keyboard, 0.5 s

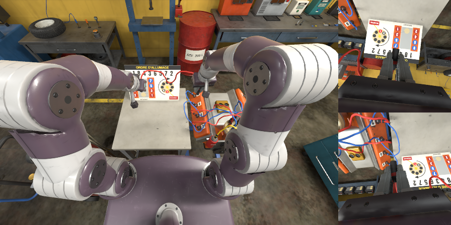R 150 487 454, -3 96 28, -100 0 -10, 15. L -147 481 462, 6 79 61, -100 0 9, 14. Base. Head 0 57. Camera 1746, 0 84 54, 100 0 0

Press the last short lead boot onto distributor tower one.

R> x14 L> a2 x14 B -11 -58 0.0
